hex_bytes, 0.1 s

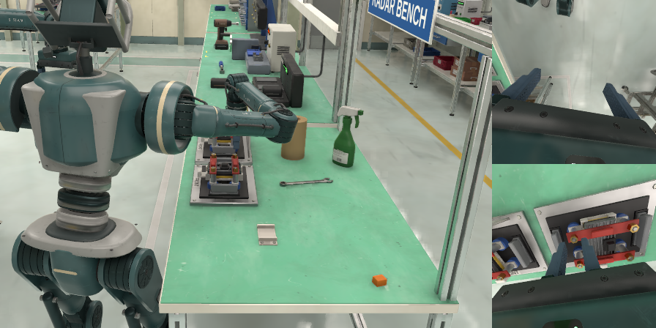R -12 638 1683, 0 100 1, 7 1 -100, 26. L -565 457 1639, 0 100 0, -97 0 22, 110. Base. Camera 1619, 1 39 92, 100 -3 0

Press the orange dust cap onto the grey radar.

8AB8F58188058007D5C38800800800800800800000800800800
